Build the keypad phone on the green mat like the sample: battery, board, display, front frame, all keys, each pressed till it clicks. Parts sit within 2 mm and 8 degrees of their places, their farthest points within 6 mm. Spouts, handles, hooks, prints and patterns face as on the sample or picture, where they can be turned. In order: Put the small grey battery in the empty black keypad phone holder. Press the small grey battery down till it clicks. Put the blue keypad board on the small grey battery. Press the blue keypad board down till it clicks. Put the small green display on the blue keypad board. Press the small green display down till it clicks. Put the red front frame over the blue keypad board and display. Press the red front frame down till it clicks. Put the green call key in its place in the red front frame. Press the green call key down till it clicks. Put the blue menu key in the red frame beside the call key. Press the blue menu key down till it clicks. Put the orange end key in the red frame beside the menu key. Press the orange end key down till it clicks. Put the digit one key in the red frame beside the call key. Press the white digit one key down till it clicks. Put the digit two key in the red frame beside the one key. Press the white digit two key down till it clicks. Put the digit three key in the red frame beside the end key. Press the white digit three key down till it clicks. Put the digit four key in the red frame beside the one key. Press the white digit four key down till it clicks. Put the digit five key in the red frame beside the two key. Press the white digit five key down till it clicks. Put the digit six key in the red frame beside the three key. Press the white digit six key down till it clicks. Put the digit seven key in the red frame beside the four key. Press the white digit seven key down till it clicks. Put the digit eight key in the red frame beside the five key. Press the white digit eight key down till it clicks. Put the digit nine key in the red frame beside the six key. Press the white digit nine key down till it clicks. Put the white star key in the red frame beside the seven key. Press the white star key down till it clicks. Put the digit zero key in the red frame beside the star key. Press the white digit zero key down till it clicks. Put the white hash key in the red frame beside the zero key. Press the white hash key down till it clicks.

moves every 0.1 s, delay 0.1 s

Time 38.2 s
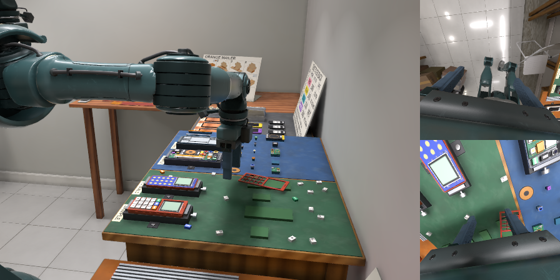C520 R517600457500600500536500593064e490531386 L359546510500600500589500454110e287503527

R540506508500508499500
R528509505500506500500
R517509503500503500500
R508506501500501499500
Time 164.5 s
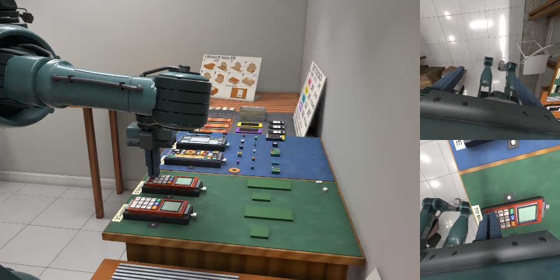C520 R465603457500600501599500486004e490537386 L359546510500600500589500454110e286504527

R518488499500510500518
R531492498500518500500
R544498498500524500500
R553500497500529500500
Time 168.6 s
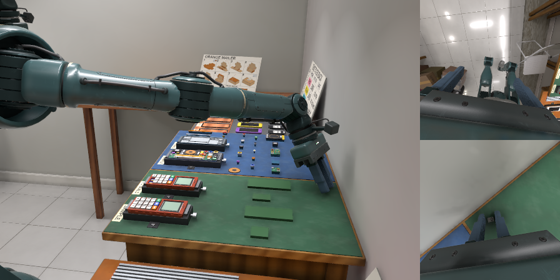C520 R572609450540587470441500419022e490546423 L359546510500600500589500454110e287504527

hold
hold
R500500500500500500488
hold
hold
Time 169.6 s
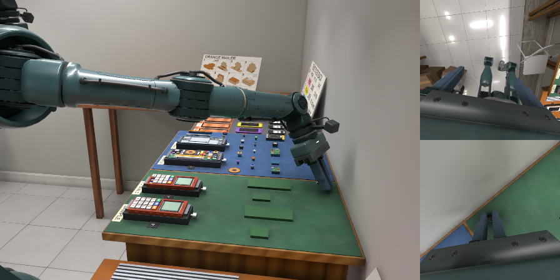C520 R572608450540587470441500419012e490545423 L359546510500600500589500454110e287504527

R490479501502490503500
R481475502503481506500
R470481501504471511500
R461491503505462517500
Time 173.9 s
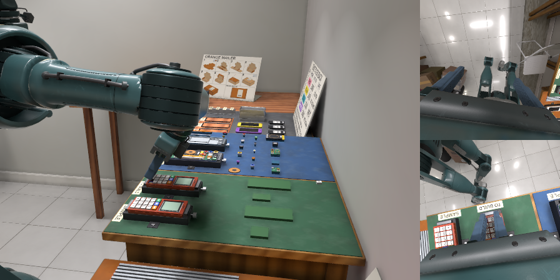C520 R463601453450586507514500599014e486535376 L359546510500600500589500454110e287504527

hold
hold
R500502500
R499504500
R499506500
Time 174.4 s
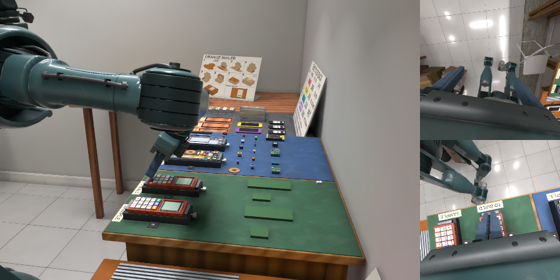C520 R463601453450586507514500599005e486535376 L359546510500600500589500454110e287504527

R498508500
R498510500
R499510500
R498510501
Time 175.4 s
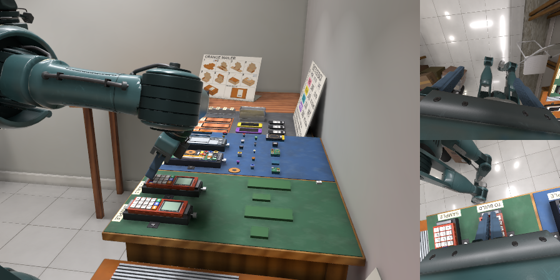C520 R463601453450587507515500599005e486535376 L359546510500600500589500454110e286504527

R533494504496527489500
R546499506493536486500
R554502506489542485500
R560502506486547485500
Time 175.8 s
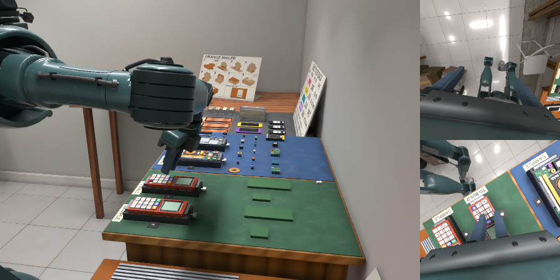C520 R477599455469593518551501586019e484532372 L359546510500600500589500454110e287504527

R562502504486548488500
R563502501487548492500
R563502500490549496500
R561501502494549499500
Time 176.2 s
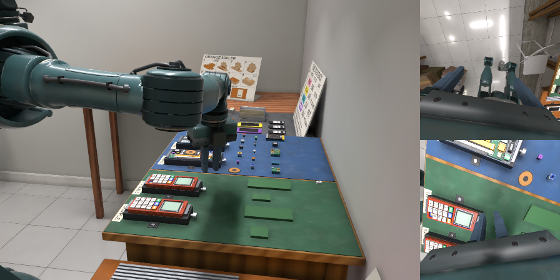C520 R500599457494599511592501540019e488535379 L359546510500600500589500454110e287504527

R560500504500548499500
R561500505505548497500e506503520
R563499506509548494500
R564498506512548490500
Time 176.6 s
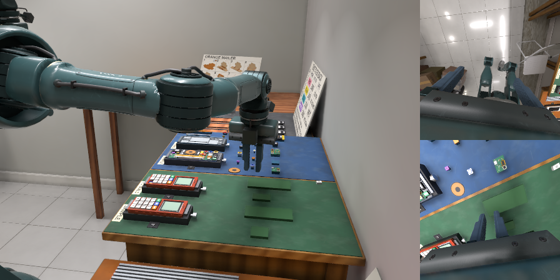C520 R530600459503600508591500459019e491538389 L359546510500600500589500454110e287504527

R562499504512548486500
R560501502511547482500
R554506502509543482500
R545511501505536484500
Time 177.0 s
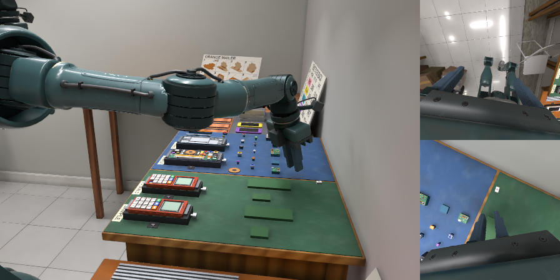C520 R557599460530595513541499409019e492540396 L359546510500600500589500454110e287504527

R531512501502525488500
R518510501501515493500
R508506500500507497500
R503504500
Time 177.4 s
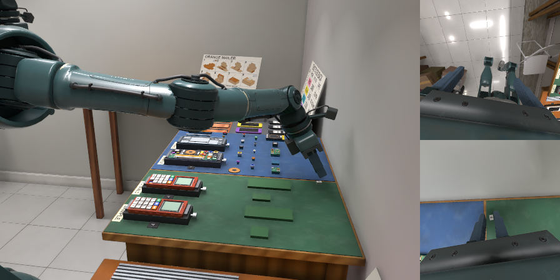C520 R571604461548588502503500400019e492545407 L359546510500600500589500454110e287504527

hold
hold
hold
R499503500500501500500
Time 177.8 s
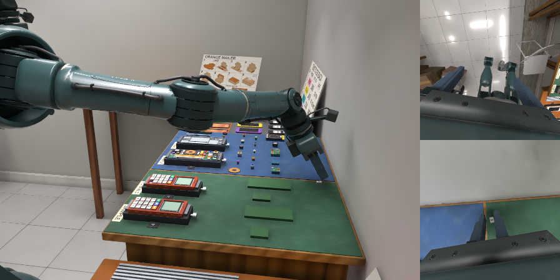C520 R572605461549587500499500400019e492545408 L359546510500600500589500454110e287504527

R499505500
R499507500500501500500
R500507500
R500506500
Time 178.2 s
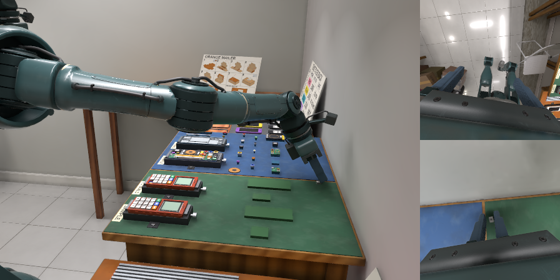C520 R572607461549587499497500400019e492546409 L359546510500600500589500454110e287504527

R500504500
hold
hold
R499500501500501500490
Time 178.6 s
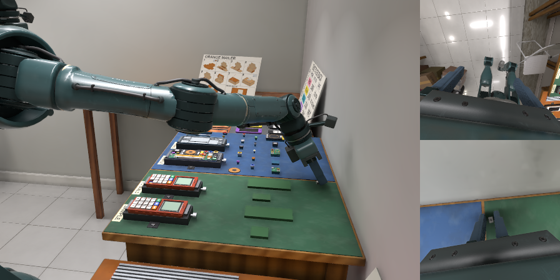C520 R572609461549587499497500400019e492546409 L359546510500600500589500454110e287504527

hold
R500500500
hold
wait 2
R499494500500499500500
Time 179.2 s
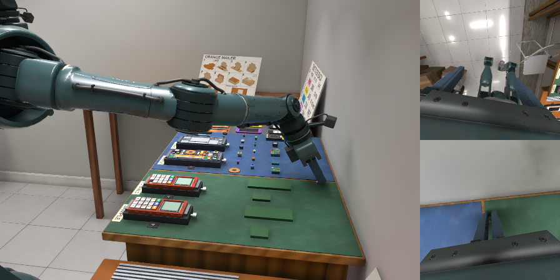C520 R572609461549587499497500400009e492546409 L359546510500600500589500454110e287504527

R497486500500496500500
R492478500500489502500
R485475499499481504500
R477481499498472508500
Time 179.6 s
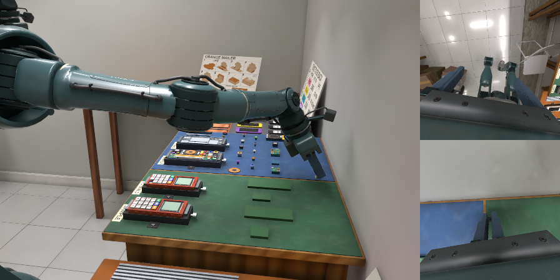C520 R570603461548588502505500400009e492544405 L359546510500600500589500454110e287504527

R470491499496463513500
R465498499492458516500
R463502499488456518500
R460503497484455518500
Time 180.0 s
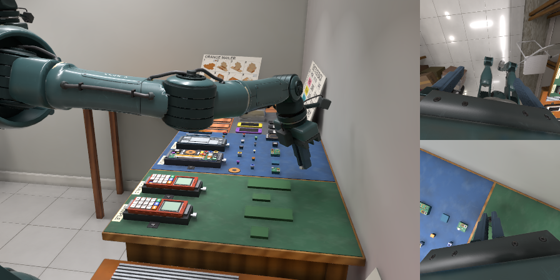C520 R558598460527595516554499416009e492540395 L359546510500600500589500454110e287504527

R458503494481455515500e502496513
R460502493486455508500
R462500494493455503500
R463501494497455501500
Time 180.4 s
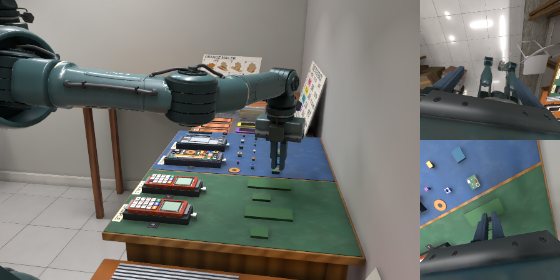C520 R540598458501600502595500469009e492539398 L359546510500600500589500454110e287504527

R463501496499454501500
R463500497500454501500
R463500497500455501500
R464500497500455501500
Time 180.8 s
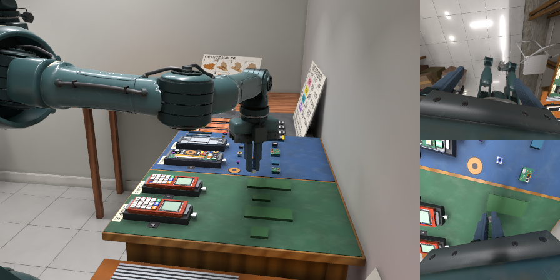C520 R524598456500600500593500537009e490538388 L359546510500600500589500454110e287504527

R464500497500455500500
R464500497500455500500
R464500496500455501500
R464500496500455501500
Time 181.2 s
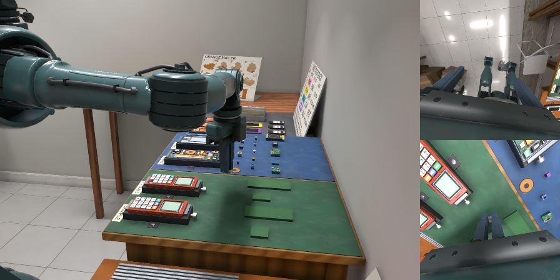C520 R508598454500600500548499588009e488536381 L359546510500600500589500454110e287504527

R463500497500455502500
R462499496499456506500
R460499495497455512500
R461499493492455517500
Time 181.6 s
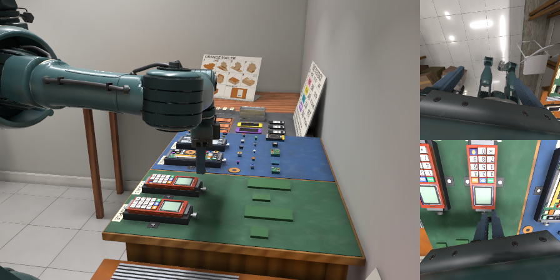C520 R492598452496600499482500598009e487535378 L359546510500600500589500454110e287504527

R462499493488455520500
R465498494485456517500e511511536
R467498495485456513500e510509542
R472499496487461508500
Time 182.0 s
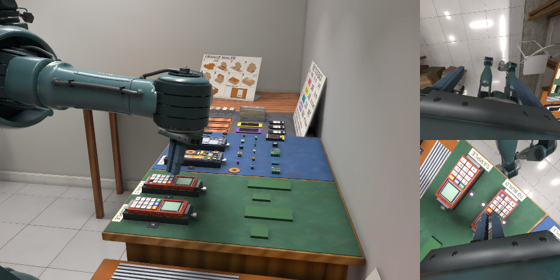C520 R475598449479594474423500564009e490539388 L359546510500600500589500454110e287504527

R476500497490467505500
R483503498494477502500
R490505498497486501500
R496504499499493501500
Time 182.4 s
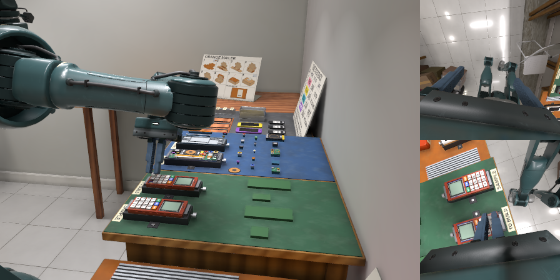C520 R465597448489587453403500522009e492542402 L359546510500600500589500454110e287504527

R499503500
hold
R500501500
hold
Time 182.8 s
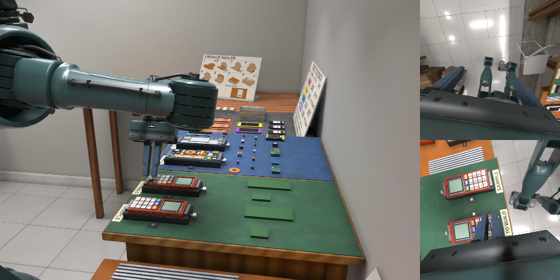C520 R464599447493587450401499513009e492543403 L359546510500600500589500454110e287504527

hold
R500502500500501500500
R499503500
R499504500500501500500
R499505501
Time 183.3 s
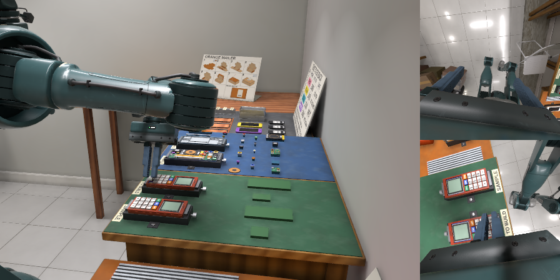C520 R463600447492587450401499514009e492543403 L359546510500600500589500454110e287504527

R500504501
R500502500500500500505
hold
hold
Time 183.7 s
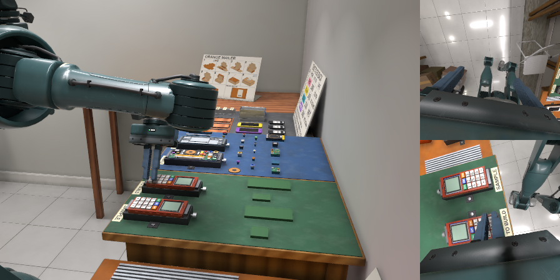C520 R463601448492586450401499515010e492544404 L359546510500600500589500454110e287504527

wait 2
R500499500
R500497500500500500493
R500497500
hold
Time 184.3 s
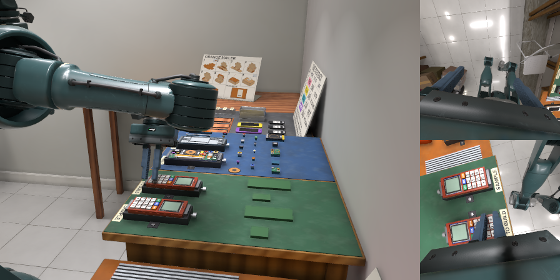C520 R463601447492587450401499515010e492544404 L359546510500600500589500454110e287504527

hold
hold
R500502500
R500504499
R500506499
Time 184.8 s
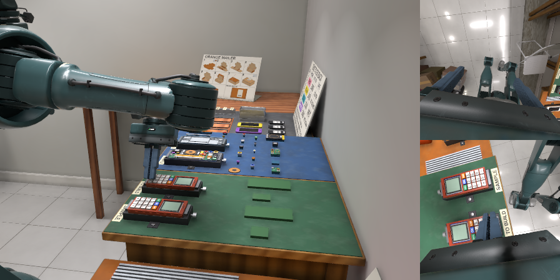C520 R463601447492587451401499515004e492544404 L359546510500600500589500454110e287504527

R500508499
R500509499
R500509498
R500509499
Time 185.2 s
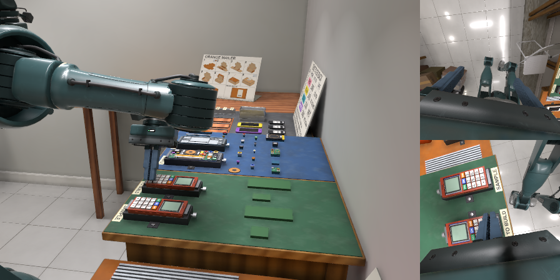C520 R463602447492587450401500515004e492544404 L359546510500600500589500454110e287504527

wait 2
R500503499501500500500
R500495500502500500500
R503482498505500499500
R508469495510500498540
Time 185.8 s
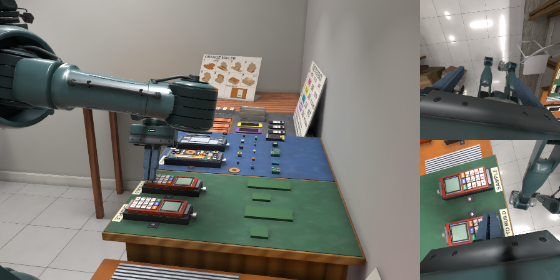C520 R463601447492587451401499515004e492544403 L359546510500600500589500454110e287504527

R513466491518500497540
R518468489523500497540
R519473491524500496540
R518479495522500496540
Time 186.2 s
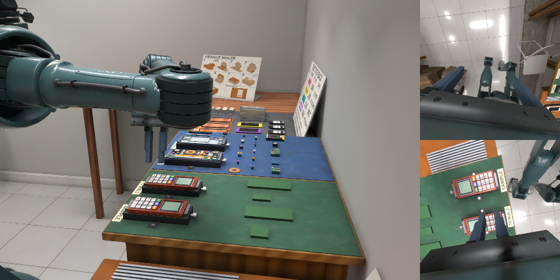C520 R469587444496597474401500515024e489536385 L359546510500600500589500454110e287504527

R513488498516500498540
R508496499509500499540
R504500500504500499539
hold
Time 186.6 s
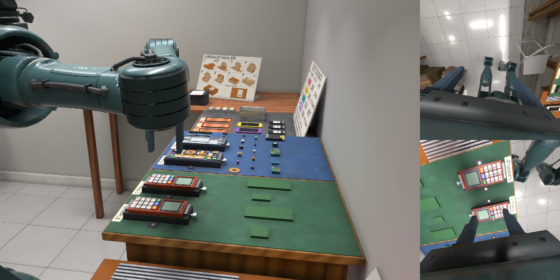C520 R475581442499600499401500515060e482531368 L359546510500600500589500454110e287504527

hold
hold
hold
hold
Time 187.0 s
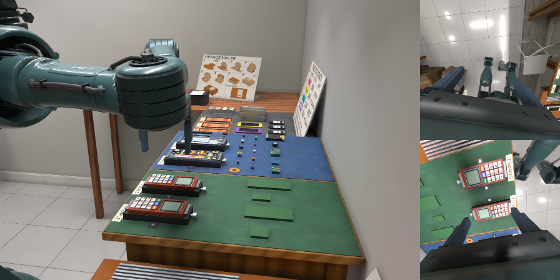C520 R475581443500600500401500515090e482530367 L359546510500600500589500454110e287504527

hold
hold
hold
hold
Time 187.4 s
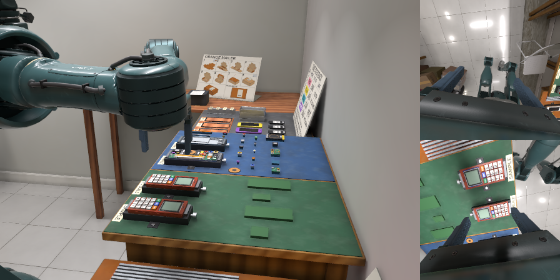C520 R475581443500600500401500515090e482530367 L359546510500600500589500454110e287504527

hold
hold
hold
hold
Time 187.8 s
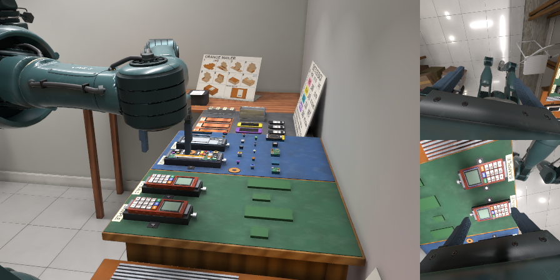C520 R475581443500600500401500515090e482530367 L359546510500600500589500454110e287504527

done
